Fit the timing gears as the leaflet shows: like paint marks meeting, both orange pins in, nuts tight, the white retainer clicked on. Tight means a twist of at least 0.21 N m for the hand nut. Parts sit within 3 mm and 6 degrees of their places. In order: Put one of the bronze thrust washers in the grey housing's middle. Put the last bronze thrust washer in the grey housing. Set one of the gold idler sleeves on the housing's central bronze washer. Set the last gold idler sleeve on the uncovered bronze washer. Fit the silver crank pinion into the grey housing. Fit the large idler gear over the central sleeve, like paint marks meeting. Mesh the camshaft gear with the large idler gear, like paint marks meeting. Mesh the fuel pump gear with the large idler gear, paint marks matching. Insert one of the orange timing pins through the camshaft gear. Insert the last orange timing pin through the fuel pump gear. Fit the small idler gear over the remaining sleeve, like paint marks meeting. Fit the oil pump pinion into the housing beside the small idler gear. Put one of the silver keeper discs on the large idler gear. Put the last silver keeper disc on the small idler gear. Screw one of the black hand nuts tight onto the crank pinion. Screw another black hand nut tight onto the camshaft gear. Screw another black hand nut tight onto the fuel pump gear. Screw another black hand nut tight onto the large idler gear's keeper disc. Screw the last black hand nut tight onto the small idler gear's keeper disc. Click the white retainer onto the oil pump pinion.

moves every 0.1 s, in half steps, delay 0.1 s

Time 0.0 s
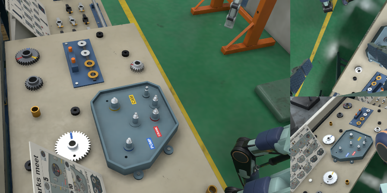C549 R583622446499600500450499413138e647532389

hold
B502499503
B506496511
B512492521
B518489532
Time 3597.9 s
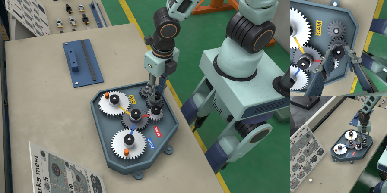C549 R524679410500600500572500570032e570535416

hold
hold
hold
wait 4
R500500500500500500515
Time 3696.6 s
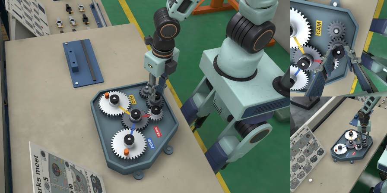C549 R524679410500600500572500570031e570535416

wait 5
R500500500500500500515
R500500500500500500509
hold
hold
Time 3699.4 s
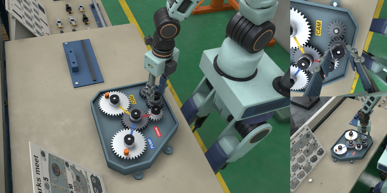C549 R524679410500600500572500570040e570535416

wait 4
R500500500500500500478
hold
hold
hold
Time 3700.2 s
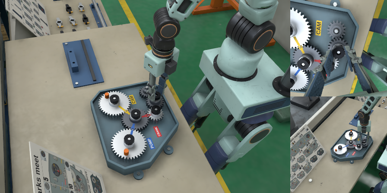C549 R524679410500600500572500570032e570535416

hold
hold
hold
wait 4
R500500500500500500515
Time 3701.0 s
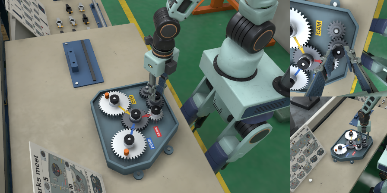C549 R524679410500600500572500570031e570535416

R500500500500500500509
hold
hold
hold
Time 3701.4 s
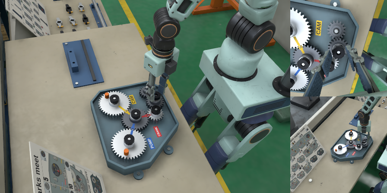C549 R524679410500600500572500570041e570535416

hold
hold
hold
R500500500500500500478
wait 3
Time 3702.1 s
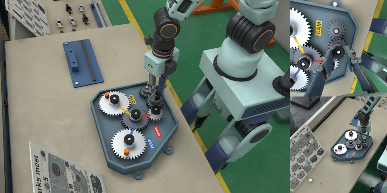C549 R524679410500600500572500570032e570535416

hold
hold
hold
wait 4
R500500500500500500514
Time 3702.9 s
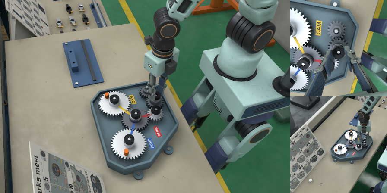C549 R524679410500600500572500570031e570535416

R500500500500500500509
hold
hold
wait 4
R500500500500500500478
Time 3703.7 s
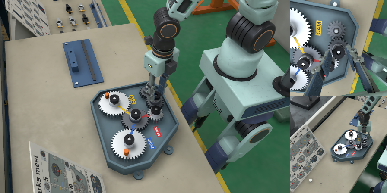C549 R524679410500600500572500570040e570535416

hold
hold
hold
hold
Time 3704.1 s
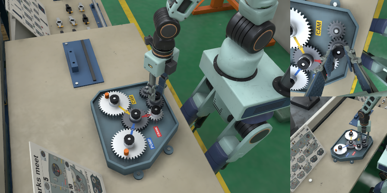C549 R524679410500600500572500570032e570535416

hold
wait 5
R500500500500500500515
R500500500500500500509
hold
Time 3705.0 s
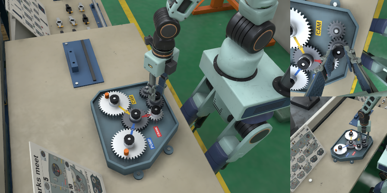C549 R524679410500600500572500570032e570535416

hold
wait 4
R500500500500500500478
hold
hold
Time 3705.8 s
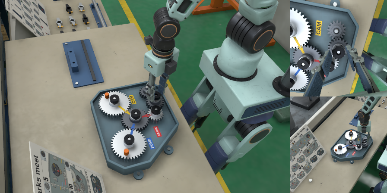C549 R524679410500600500572500570039e570535416

hold
hold
hold
hold
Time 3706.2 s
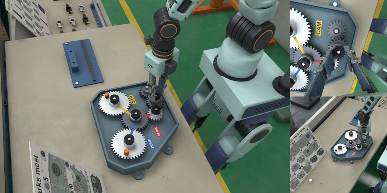C549 R524679410500600500572500570031e570535416

hold
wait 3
R500500500500500500515
R500500500500500500509
hold
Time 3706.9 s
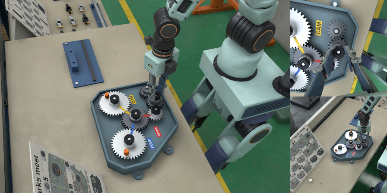C549 R524679410500600500572500570037e570535416

hold
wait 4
R500500500500500500478
hold
hold
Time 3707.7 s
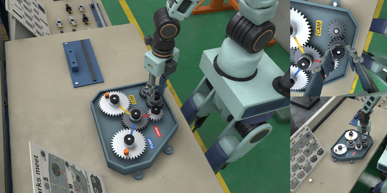C549 R524679410500600500572500570035e570535416

hold
hold
hold
hold
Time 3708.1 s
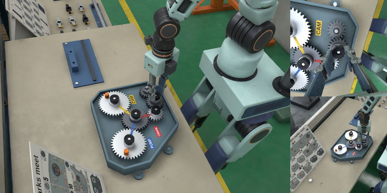C549 R524679410500600500572500570031e570535416

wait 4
R500500500500500500514
R500500500500500500509
hold
hold
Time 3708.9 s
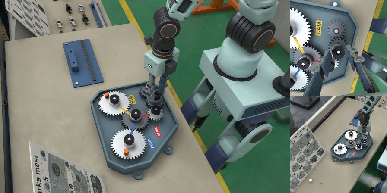C549 R524679410500600500572500570040e570535416

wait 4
R500500500500500500478
hold
hold
hold
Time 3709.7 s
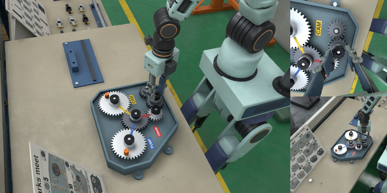C549 R524679410500600500572500570033e570535416

hold
hold
hold
hold
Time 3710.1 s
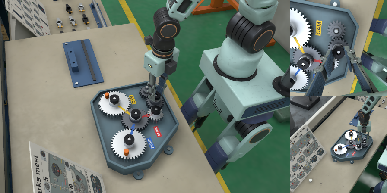C549 R524679410500600500572500570031e570535416

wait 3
R500500500500500500515
R500500500500500500509
hold
hold
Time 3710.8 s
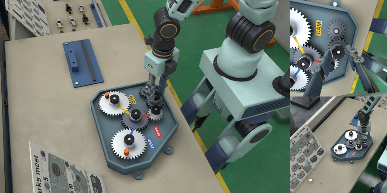C549 R524679410500600500572500570040e570535416

hold
hold
hold
hold
R500500500500500500478
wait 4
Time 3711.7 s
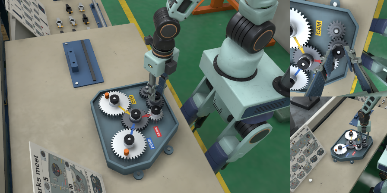C549 R524679410500600500572500570032e570535416

hold
hold
hold
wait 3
R500500500500500500514
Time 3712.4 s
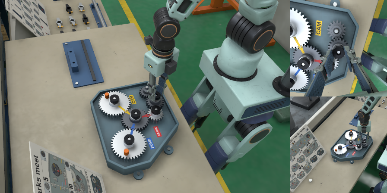C549 R524679410500600500572500570031e570535416

R500500500500500500509
hold
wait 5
R500500500500500500478
hold
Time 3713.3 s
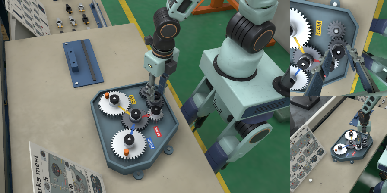C549 R524679410500600500572500570040e570535416

hold
hold
hold
hold
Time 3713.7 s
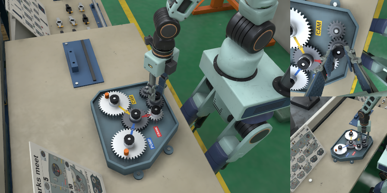C549 R524679410500600500572500570032e570535416

hold
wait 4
R500500500500500500514
R500500500500500500509
hold
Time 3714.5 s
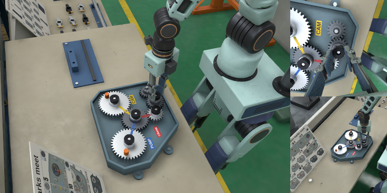C549 R524679410500600500572500570032e570535416

hold
hold
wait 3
R500500500500500500478
hold
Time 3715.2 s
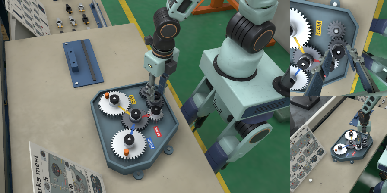C549 R524679410500600500572500570040e570535416

hold
hold
hold
hold
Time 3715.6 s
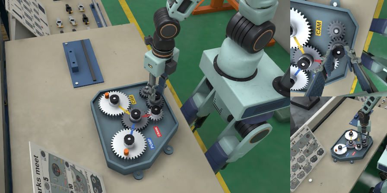C549 R524679410500600500572500570032e570535416

hold
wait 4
R500500500500500500515
R500500500500500500509
hold
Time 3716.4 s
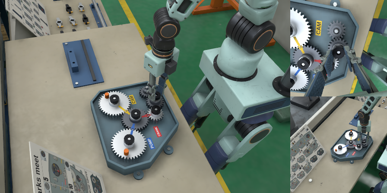C549 R524679410500600500572500570035e570535416

hold
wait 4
R500500500500500500478
hold
hold
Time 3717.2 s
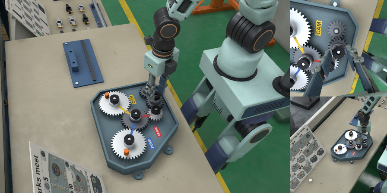C549 R524679410500600500572500570040e570535416

hold
hold
hold
hold
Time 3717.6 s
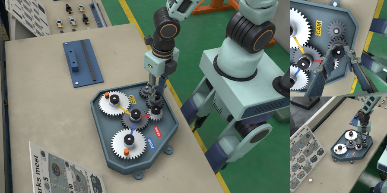C549 R524679410500600500572500570031e570535416

hold
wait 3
R500500500500500500514
R500500500500500500509
hold
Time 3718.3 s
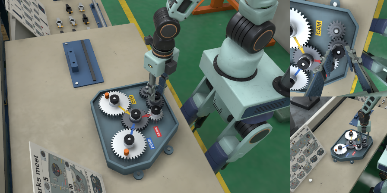C549 R524679410500600500572500570039e570535416

hold
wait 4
R500500500500500500478
hold
hold
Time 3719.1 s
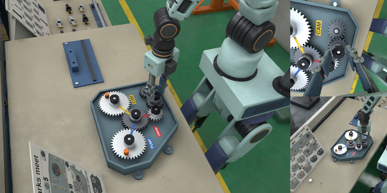C549 R524679410500600500572500570037e570535416

hold
hold
hold
hold
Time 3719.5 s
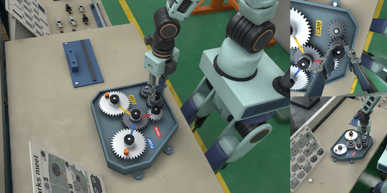C549 R524679410500600500572500570031e570535416

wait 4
R500500500500500500515
R500500500500500500509
hold
hold
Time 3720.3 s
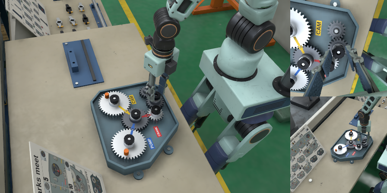C549 R524679410500600500572500570041e570535416

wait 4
R500500500500500500478
hold
hold
hold
